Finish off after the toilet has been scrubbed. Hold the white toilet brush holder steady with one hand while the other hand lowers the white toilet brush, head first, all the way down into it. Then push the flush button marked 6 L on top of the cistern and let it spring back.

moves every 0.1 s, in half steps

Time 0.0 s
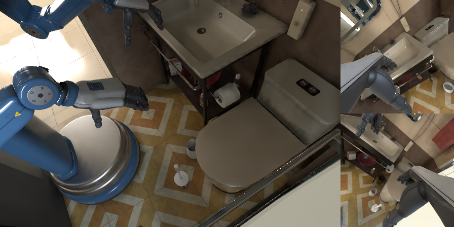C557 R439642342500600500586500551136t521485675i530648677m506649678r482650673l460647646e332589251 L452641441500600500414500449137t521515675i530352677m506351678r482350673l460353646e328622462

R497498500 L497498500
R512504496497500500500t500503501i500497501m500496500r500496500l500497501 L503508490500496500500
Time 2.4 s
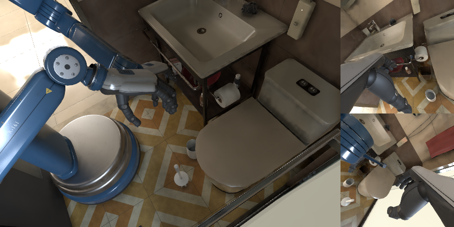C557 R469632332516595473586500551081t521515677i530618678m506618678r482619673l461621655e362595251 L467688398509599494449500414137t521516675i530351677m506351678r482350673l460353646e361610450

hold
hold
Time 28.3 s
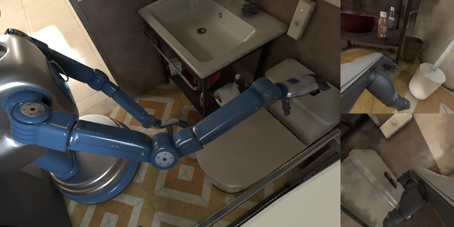C557 R616702381549587495574461555136t521486676i530643679m506647678r482648673l460646647e467687325 L471843413546573449428497431118t521504677i530364678m505364678r482363673l461362651e344737473

R512506503
R504500502499502496500
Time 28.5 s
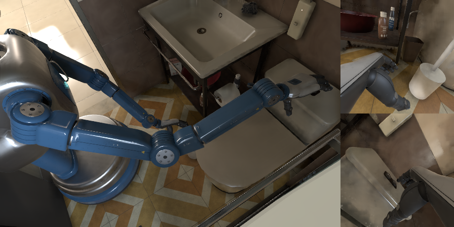C557 R618703382550587495574460554136t521486676i530643679m506647678r482648673l460646647e468687326 L471843413546573449428497431118t521504677i530364678m505364678r482363673l461362651e344737473

R498498501
hold
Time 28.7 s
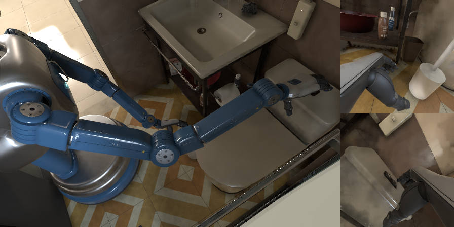C557 R618703382550586495574460554136t521486676i530643679m506647678r482648673l460646647e467687327 L471843413546573449428497431118t521504677i530364678m505364678r482363673l461362651e344737473

hold
hold
hold
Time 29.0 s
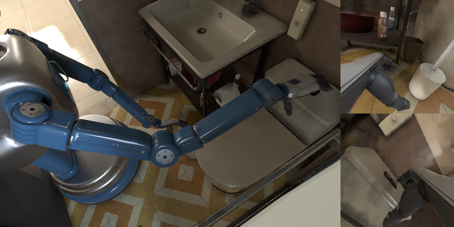C557 R618703382551586495574460554136t521486676i530643679m506647678r482648673l460646647e467688327 L471843413546573449428497431118t521504677i530364678m505364678r482363673l461362651e344737473

hold
R497494500
R494494499
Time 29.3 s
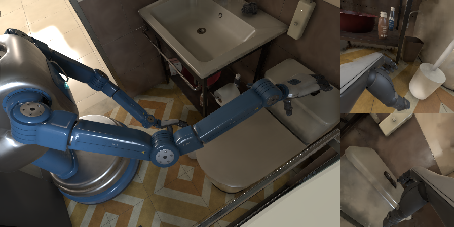C557 R618703382551586495574460554136t521486676i530643679m506647678r482648673l460646647e467688327 L471843413546573449428497431118t521504677i530364678m505364678r482363673l461362651e344737473

L500498500
R497496500
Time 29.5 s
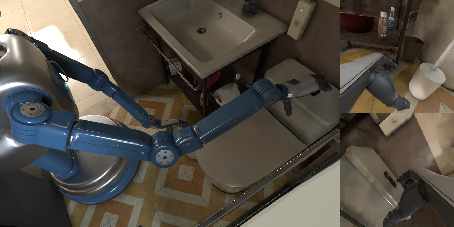C557 R618703381551586495574460554136t521486676i530643679m506647678r482648673l460646647e467688326 L471844413546573449428497431118t521504677i530364678m505364678r482363673l461362651e344737473

hold
R498496501
R501500502
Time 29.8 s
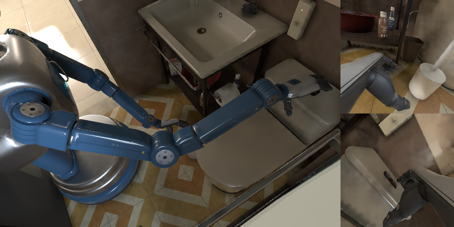C557 R618703381551586495574460554136t521486676i530643679m506647678r482648673l460646647e467688326 L471844413546573449428497431118t521504677i530364678m505364678r482363673l461362651e344737473

R504502502
R504504502
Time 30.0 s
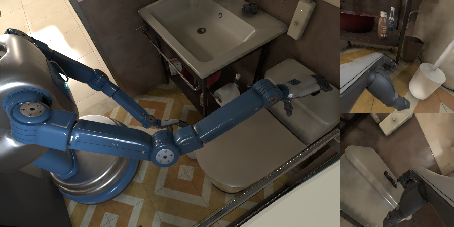C557 R619703382551586495574460554136t521486676i530643679m506647678r482648673l460646647e467687327 L471844413546573449428497431118t521504677i530364678m505364678r482363673l461362651e344737473

R504504502
R504506502
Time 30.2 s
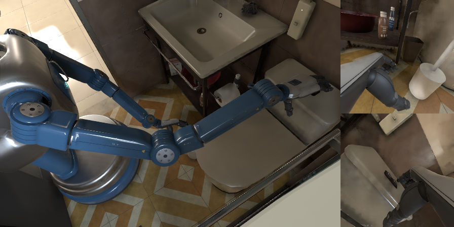C557 R620704382551586495574460554136t521486676i530643679m506647678r482648673l460646647e468687327 L471844413546573449428497431118t521504677i530364678m505364678r482363673l461362651e344737473

R504506502
R501508502
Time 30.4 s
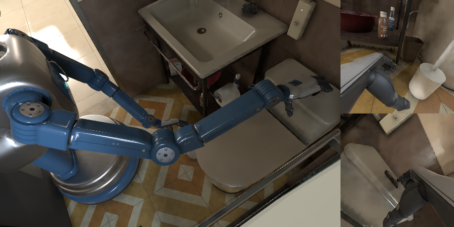C557 R620705382551586495574460554136t521486676i530643679m506647678r482648673l460646647e468687328 L471844413546573449428497431118t521504677i530364678m505364678r482363673l461362651e344737473

R498508501
R496508501
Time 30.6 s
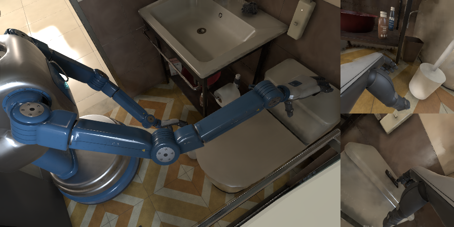C557 R620706382551586495574460554136t521486676i530643679m506647678r482648673l460646647e468687328 L471844413546573449428497431118t521504677i530364678m505364678r482363673l461362651e344737473

R497508500
R497510500i500504499
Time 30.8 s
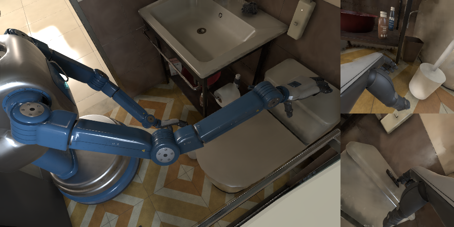C557 R620707382551586495574459554136t521486676i530644678m506647678r482648673l460646647e467687328 L471843413546573449428497431118t521504677i530364678m505364678r482363673l461362651e344737473

R497510500
R498510501i500503499
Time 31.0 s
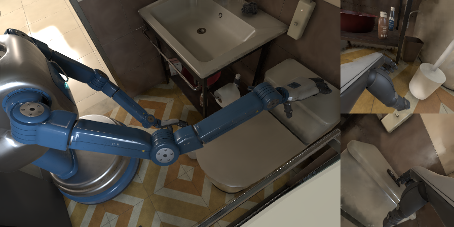C557 R620708382551586495574459554136t521486676i529648677m506647678r482648673l460646647e467688328 L471843413546573449428497431118t521504677i530364678m505364678r482363673l461362651e344737473

R498512501
R498496501500500500500i501500500
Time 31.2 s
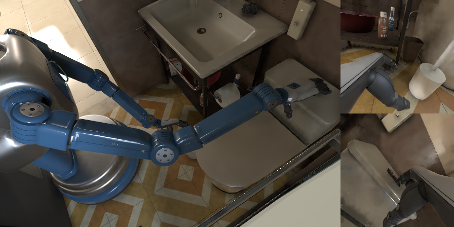C557 R620709382552585495573458554136t521486676i529649677m506647678r482648673l460646647e467689328 L471843413546573449428497431118t521504677i530364678m505364678r482363673l461362651e344737473

R497494500498500501500i502498501
hold
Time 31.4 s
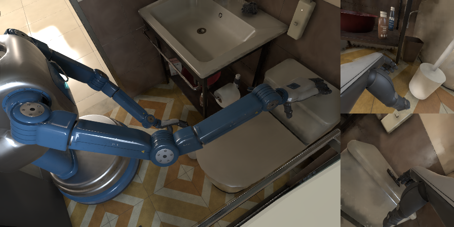C557 R620709382552585495573458553136t521486676i529649677m506647678r482648673l460646647e467689328 L471844413546573449428497431118t521504677i530364678m505364678r482363673l461362651e344737473

Ri501497501
hold
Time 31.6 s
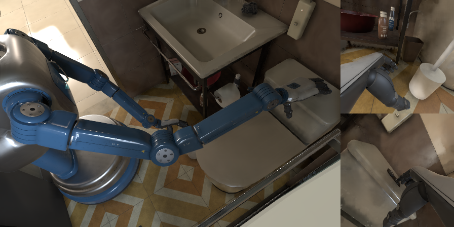C557 R620709382552585495574459554136t521486676i530648677m506647678r482648673l460646647e467688328 L471844413546573449428497431118t521504677i530364678m505364678r482363673l461362651e344737473

R498498501
Ri501498501
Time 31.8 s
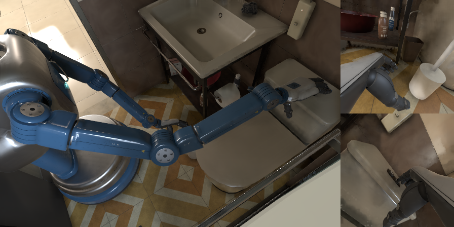C557 R620708382552585495574459554136t521486676i529647677m506647678r482648673l460646647e467688328 L471843413546573449428497431118t521504677i530364678m505364678r482363673l461362651e344737473

R498480501
R496450501
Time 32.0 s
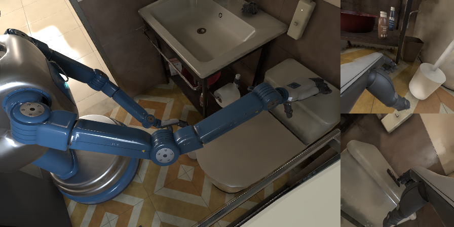C557 R621708382551586495574459554136t521486676i530647677m506647678r482648673l460646647e467688328 L471844413546573449428497431118t521504677i530364678m505364678r482363673l461362651e344737473

R488414494498500501500
R472394483i500501500
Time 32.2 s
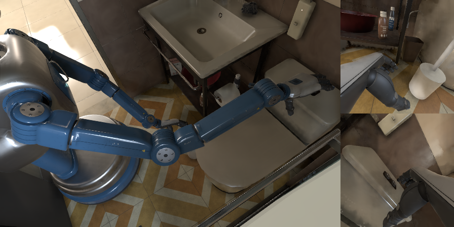C557 R620700382551586495574459554136t521486676i530646678m506647678r482648673l460646647e468686327 L471844413546573449428497431118t521504677i530364678m505364678r482363673l461362651e344737473

R472416479
R483458488
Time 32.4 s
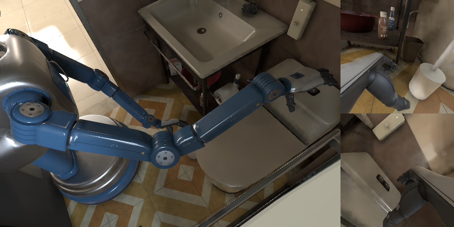C557 R617690379552585494574459554136t521486676i530646678m506647678r482648673l460646647e468685324 L471843413546573449428497431118t521504677i530364678m505364678r482363673l461362651e344737473

hold
hold
